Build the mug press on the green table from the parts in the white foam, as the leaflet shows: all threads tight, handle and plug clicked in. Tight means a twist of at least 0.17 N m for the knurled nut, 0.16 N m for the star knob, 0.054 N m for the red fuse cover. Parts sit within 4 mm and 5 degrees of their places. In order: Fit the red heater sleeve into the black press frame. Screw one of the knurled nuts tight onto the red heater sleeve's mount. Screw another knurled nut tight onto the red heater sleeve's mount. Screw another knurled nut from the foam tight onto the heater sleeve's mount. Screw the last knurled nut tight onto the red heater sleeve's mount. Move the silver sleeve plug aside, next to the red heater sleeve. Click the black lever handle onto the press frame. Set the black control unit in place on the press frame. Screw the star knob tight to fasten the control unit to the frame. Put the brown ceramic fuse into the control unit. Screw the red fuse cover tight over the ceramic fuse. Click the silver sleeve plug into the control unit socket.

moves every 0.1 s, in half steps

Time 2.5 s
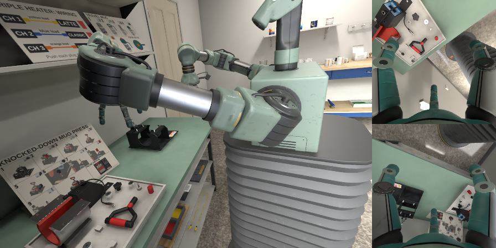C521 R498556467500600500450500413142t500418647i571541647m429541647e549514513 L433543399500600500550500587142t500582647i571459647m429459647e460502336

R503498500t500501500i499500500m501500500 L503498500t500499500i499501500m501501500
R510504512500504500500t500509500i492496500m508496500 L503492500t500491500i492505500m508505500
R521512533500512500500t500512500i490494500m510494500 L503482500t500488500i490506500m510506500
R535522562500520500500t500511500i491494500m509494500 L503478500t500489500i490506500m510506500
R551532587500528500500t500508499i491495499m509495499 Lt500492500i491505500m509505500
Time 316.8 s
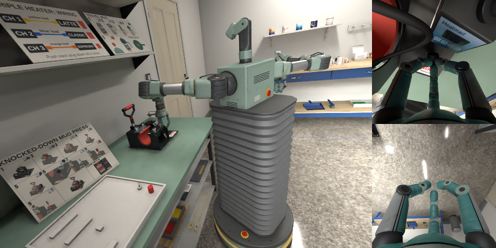C521 R674595599500600500442500581014t500485647i513508646m487507646e704541535 L439619549500600500456500590007t500512646i509493646m490494646e440535483

L497516494501654501500t500506503i505502503
L497514494500654500500e503488508
L497514494499654501500i506502503m497497503
L498516496499654501500i507501503
L498516496499654501500i507500502
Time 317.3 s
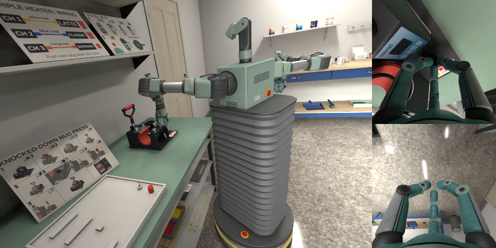C521 R675595599500600500442500581014t500485647i513508646m487507646e704541535 L439619549500600500561500579010t500516648i509495646m488494646e440532485

L498516496500656500500t500501500i507499502
L497516497500656500500t500499499i508499502
L496516496500656500500t500498499
L497516497500654500500t500497499i507498503
L497516497500654500500t500497499i506497503m499495503
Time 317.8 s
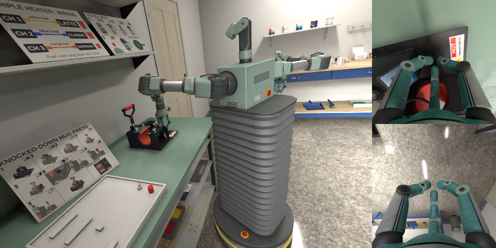C521 R674595599500600500442500581014t500485647i513508646m487507646e704541535 L439619549500600500598500481010t500515647i512496646m488496646e441530485

L499516499500654500500t500497499m499494503
L499516499500646500500i505495503m499493503
L499516499499606499500
Lt500497499i505494503m499492503
L499514499500524497500t500496498
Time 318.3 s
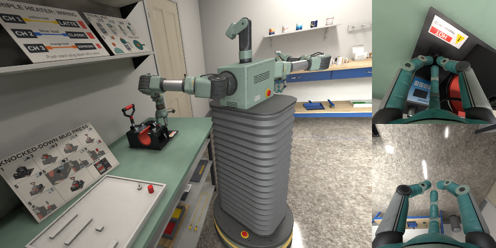C521 R675595598500600500442500581014t500485647i513508646m487507646e704541535 L439619548499600500556500417010t500515648i512496646m489496646e441529486

Li504493503m499491503
Li504492503
Lt500496498
L499516501500500500500t500495498i504492503
Li504492503m498491503
hold
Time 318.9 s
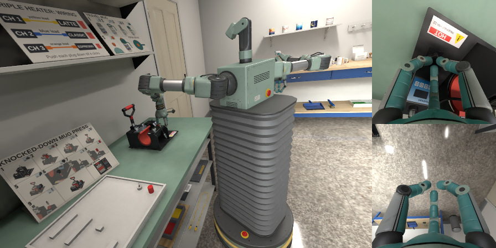C521 R675595598500600500442500581014t500485647i513508646m487507646e704541535 L439619548500600500555500416010t500514647i512495646m490494646e441529486

Lt500495497i504492503
hold
Lt500495497i503492503m497491502
L497506500
L497490500t500494498m497491503
L496482502500476500500t500494498m496493503
L497482500500428500500t500500501i502498501m498500501
L500486497500386500500t500504502i499504499m501506499
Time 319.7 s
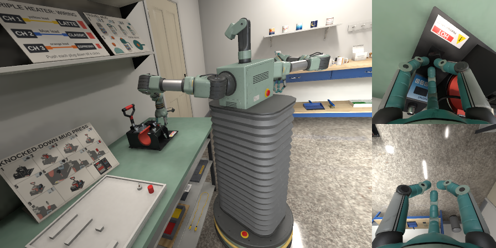C521 R674595599500600500442500581014t500485647i513508646m487507646e704541535 L439618549500600500566500425015t500509645i514488649m487486649e441528486

L503492494500362500500i497506498m502507498e500500500
L504496496500354500500
L501498499500352500500m501503499
L501498499500350500500
L499498499500350500500
